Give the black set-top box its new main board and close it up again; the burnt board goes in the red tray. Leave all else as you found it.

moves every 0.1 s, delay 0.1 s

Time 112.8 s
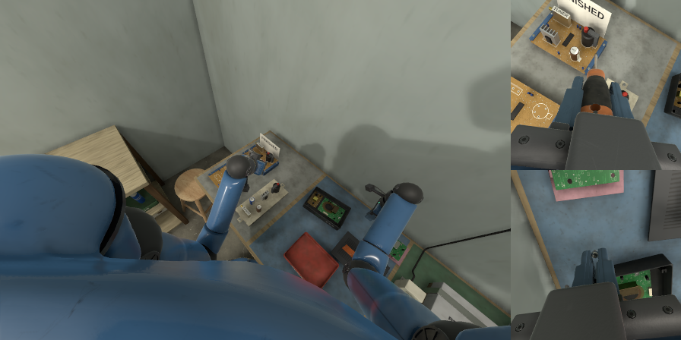C555 R633685311500600500428500430008e580643253 L506647361531573561589500454033e458649267

R533510477500502500500
R523510484500502499500
R513512491
R505512497
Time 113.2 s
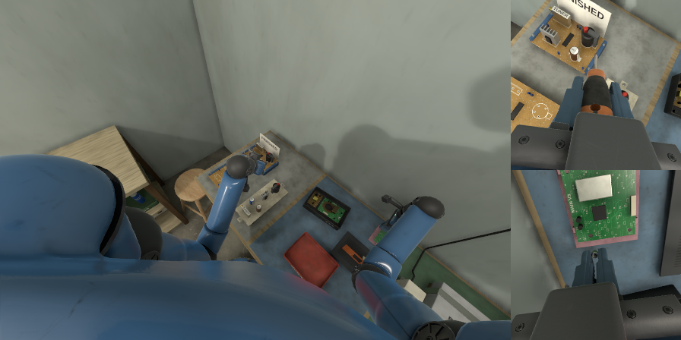C555 R644690303500600500427500432008e584642251 L506647361531573561589500455033e458649267

R501508499
hold
hold
hold
R502505500500502500500
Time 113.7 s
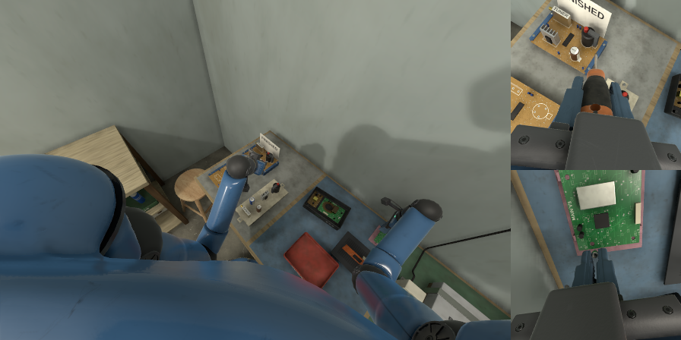C555 R644692303500600500427500432008e584642251 L506647361531573561589500455033e458649267

R504511500500503500500
R503511500500502499500
R501507500500501499500
R499503500
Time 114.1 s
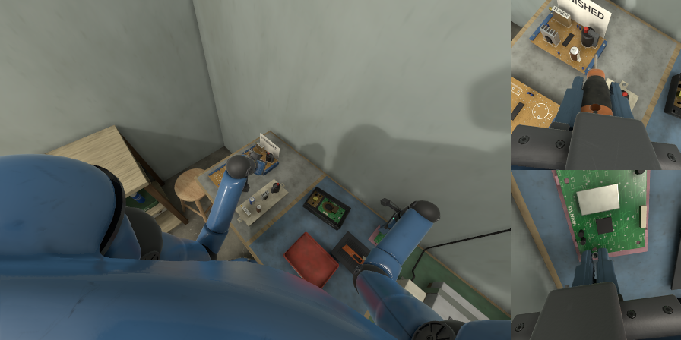C555 R645696303501600500425501434008e584642251 L506647361531573561589500455033e458649267

hold
R500500500
hold
hold
R500501499
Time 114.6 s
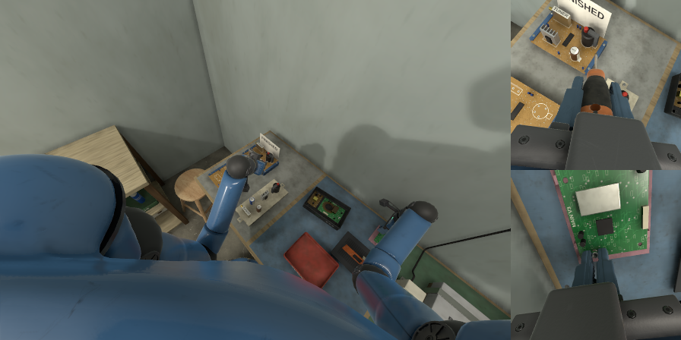C555 R645697303501600500424501435008e584642251 L506647361531573561589500455033e458649267

R500501499500500500508
R500501499
hold
hold
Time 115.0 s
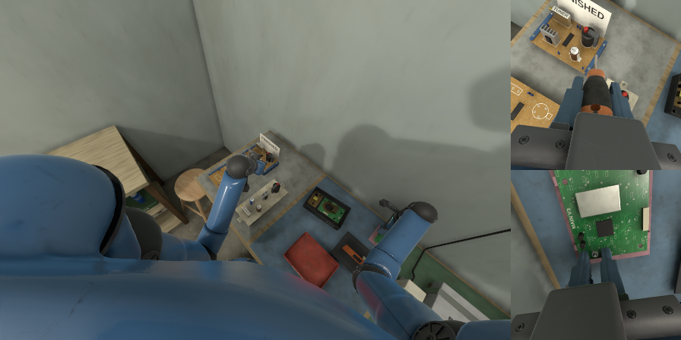C555 R646697303501600500424501435016e584642251 L506647361531573561589500455033e458649267

R500497500
R498486501
R492476503
R473481509500497500500
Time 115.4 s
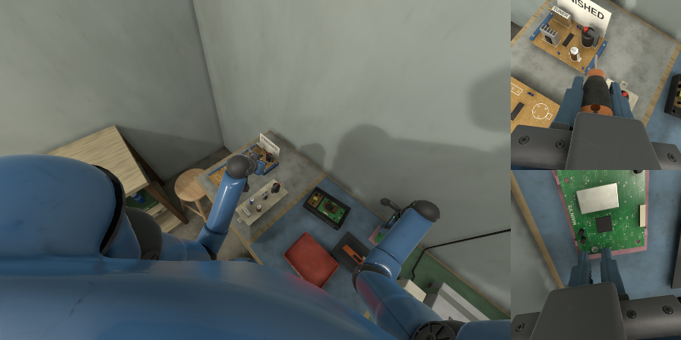C555 R644692304501600500424501435016e584642251 L506647361531573561589500455033e457649267

R454491515500495501500
R443496519500494501500
R441498520500493500500
R445499519500494500500
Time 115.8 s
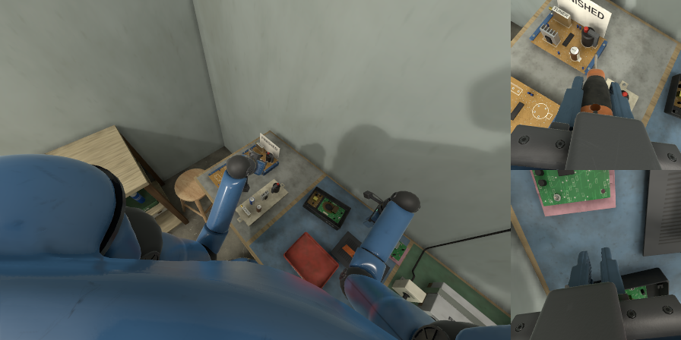C555 R621689311501600500431501428016e573646249 L506647361531573561589500455033e458649267

R450499516500495501500
R461499512500496501500
R473499509500497501500
R485500505
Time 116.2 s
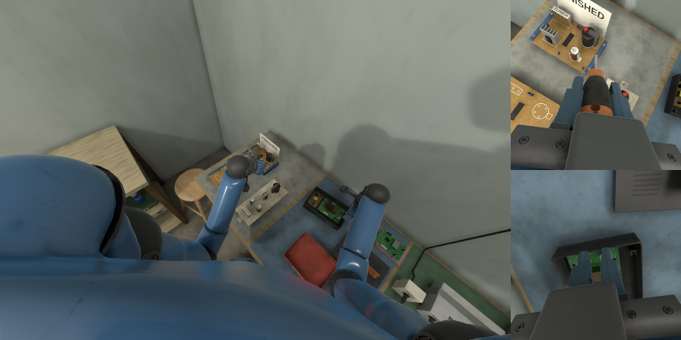C555 R605688316501600500435501424016e568647247 L506647361531573561589500455033e458649267

hold
hold
hold
R500510500500499500500
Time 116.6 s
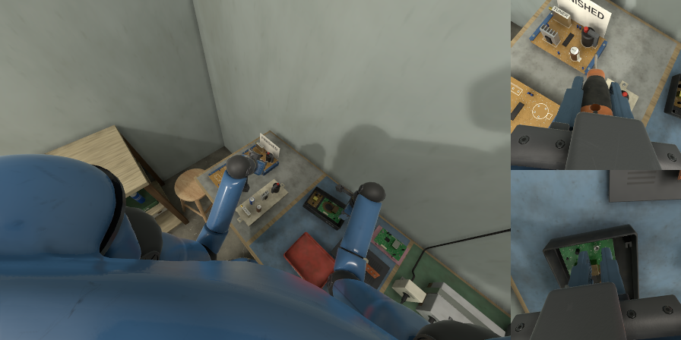C555 R602689317500600500436500424016e567647247 L506647361531573561589500455033e458649267

R499519500
R499519500
R499514500
R499510500
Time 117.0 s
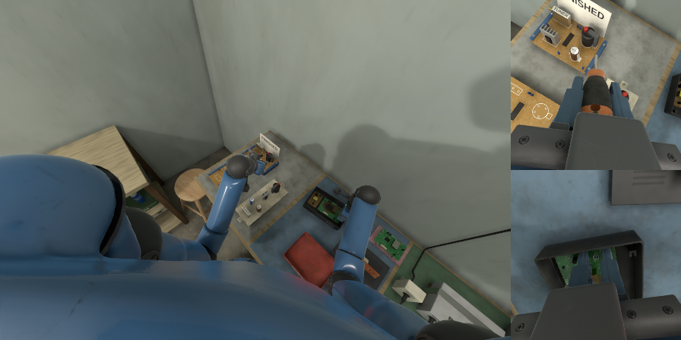C555 R602696317500600500436500423016e566647246 L506647361531573561589500455033e458649267

R500507500
hold
hold
R500500499500500500492
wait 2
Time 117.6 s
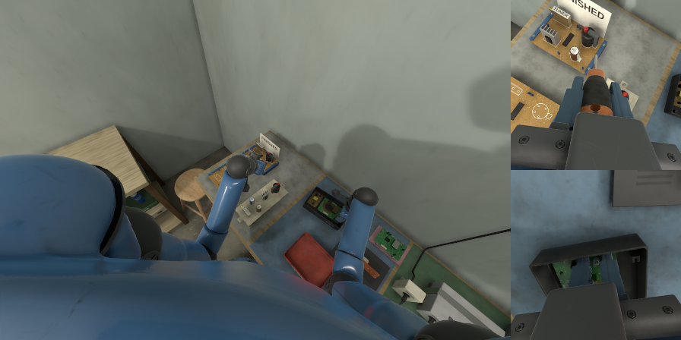C555 R602698317500600500436500423016e566647246 L506647361531573561589500455033e458649267

R500499500
hold
hold
R500500500500500500497
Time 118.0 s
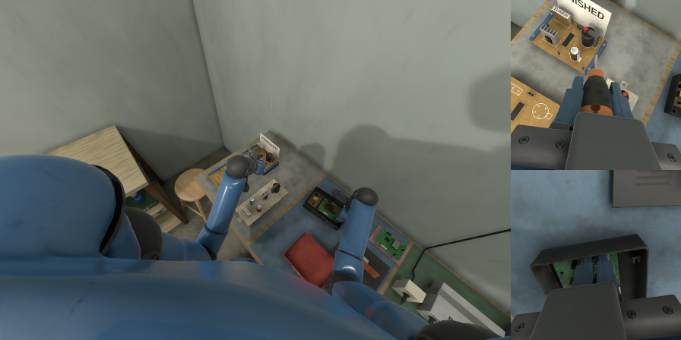C555 R602698317500600500436500423008e566647246 L506647361531573561589500455033e458649267

hold
hold
R500489500
R500478500
R502475498
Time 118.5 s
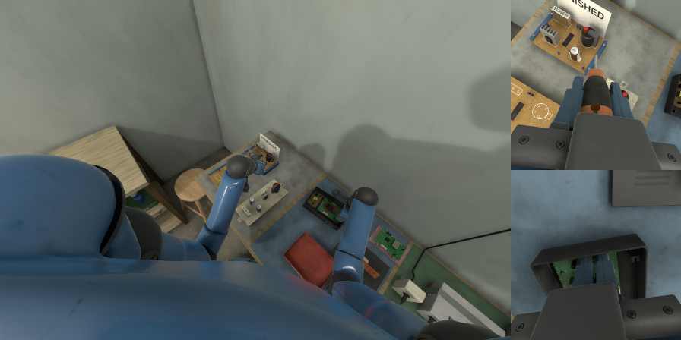C555 R602695317500600500436500423008e566647247 L506647361531573561589500455033e458649267

R506477495
R518483487500501500500
R529488478500503500500
R538490470500504500500
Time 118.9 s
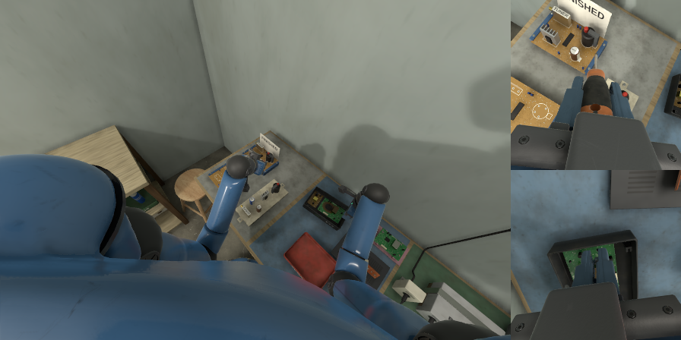C555 R606687314501600500436500423008e568647247 L506647361531573561589500454033e458649267

R544490466500504500500
R546493465500504500500
R547496465499504500500
R547502464499504500500
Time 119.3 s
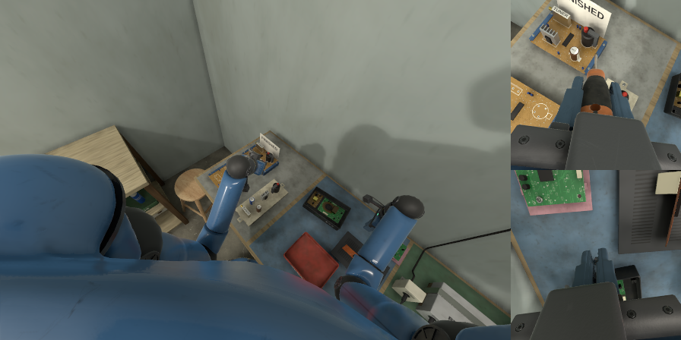C555 R627683298500600501431500428008e574647244 L506647361531573561589500454033e458649267

R546507465500504499500
R544510467500504499500
R540511469499504500500
R532510476499503500500
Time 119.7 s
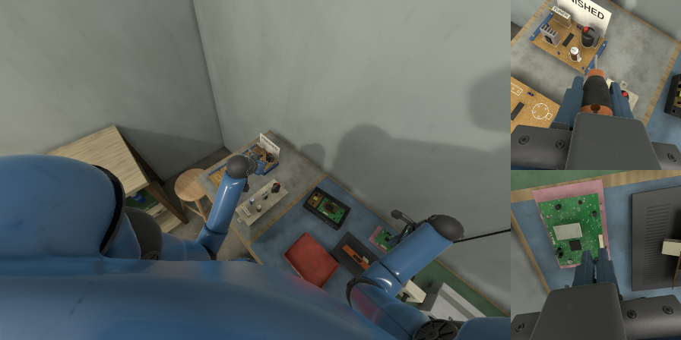C555 R645685285500600501427500432008e580645242 L506647361531573561589500454033e458649267

R522510483500502499500
R512512491
R504513496
R501508499
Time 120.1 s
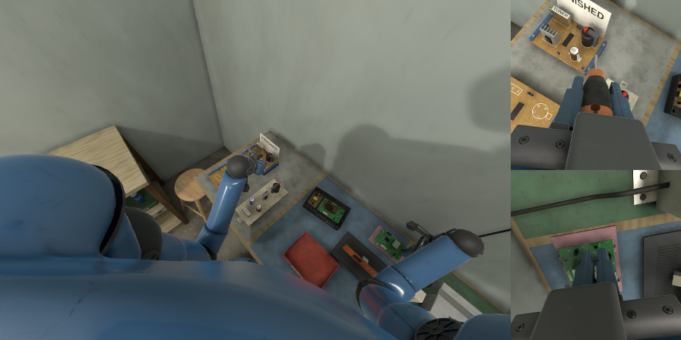C555 R655691277500600500425500434008e585644241 L506647361531573561589500455033e458649267

hold
hold
hold
R500506500499500500500
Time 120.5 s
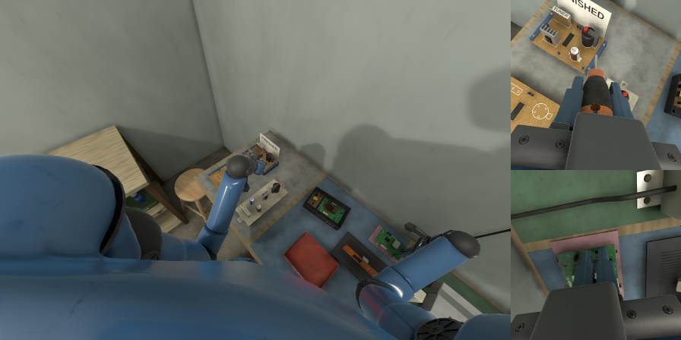C555 R656692277500600500425500434008e585644241 L506647361531573561589500455033e458649267

R500512501499501500500
R499511501
R500506500
R500503500
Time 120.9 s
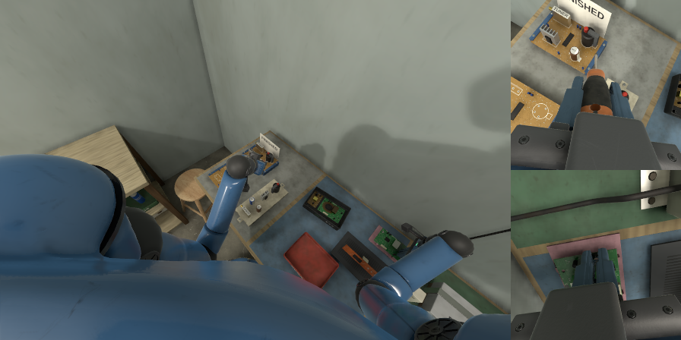C555 R655696277500600499424500435008e584644241 L506647361531573561589500455033e458649267

hold
hold
R500500500
R499502500500500500508
hold
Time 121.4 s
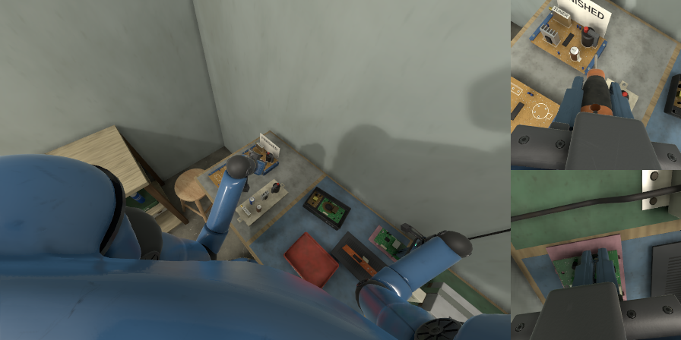C555 R656697277500600499424500435008e584644241 L506647361531573561589500455033e458649267

hold
hold
hold
hold
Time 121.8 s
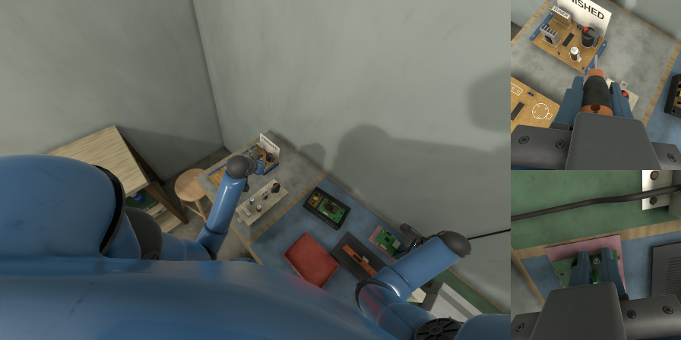C555 R655698277500600499424500435016e584644241 L506647361531573561589500455033e458649267

R500497500500500500516
R500485501500498499500
R498474504500495498500
R493477515500484494500
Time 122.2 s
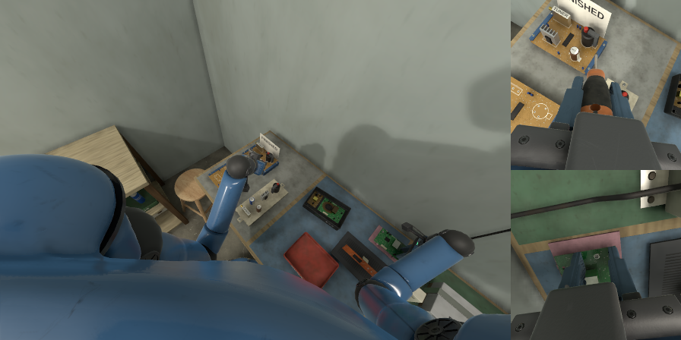C555 R655693278501600499426501433032e584644241 L506647361531573561589500455033e458649267

R487485527500472489500
R484489534500466486500
R482490536500465485500
R479490536500464485500
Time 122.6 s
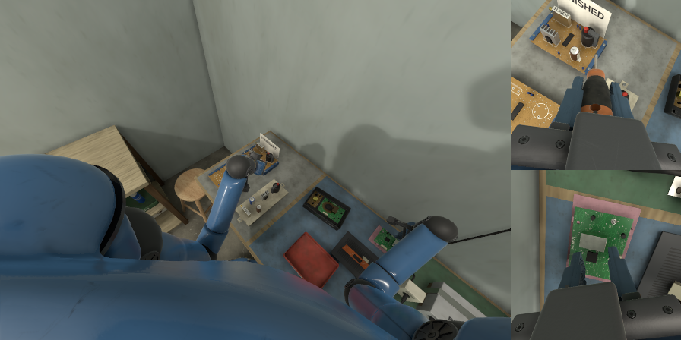C555 R649686290518598504461511409032e577646242 L506647361531573561589500455033e458649267

R476491536501464485500
R473492537501465485500
R470492537501465484500
R468493538501465484500
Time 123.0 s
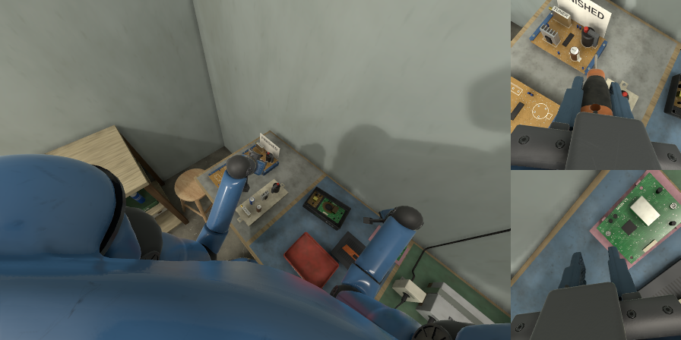C555 R636682309537590522525513404032e565649237 L506647361531573561589500455033e458649267

R465494537501465484500
R456497534501468485500
R448502529501472487500
R446507520501480491500
